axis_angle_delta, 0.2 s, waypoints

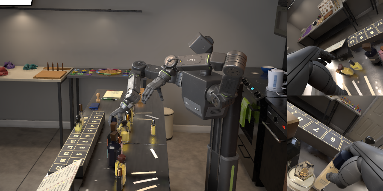R 522 -194 1048, 9 19 -98, 90 -44 0, 21, tips 14 26 103, 17 60 105, 3 59 105, -11 54 102, -23 56 92. L 448 171 1307, 0 0 -100, -100 0 0, 81, tips 13 10 103, 18 -89 104, 3 -89 105, -11 -90 102, -24 -88 86. Base. Camera 1114 1686 1810, -36 -89 -28, -93 37 2

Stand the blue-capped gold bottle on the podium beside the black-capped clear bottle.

right position: -0.1 0.1 3.2; rotation: -0.56 -0.12 0.82 0.1; gripper: 0.6; thumb: 0.5 3.8 -2.3; index: 0.0 -2.7 -1.1; middle: 0.1 -1.6 -0.6; ring: 0.0 -0.1 0.0; little: 0.0 -0.1 0.0
left position: 0.0 0.0 0.0
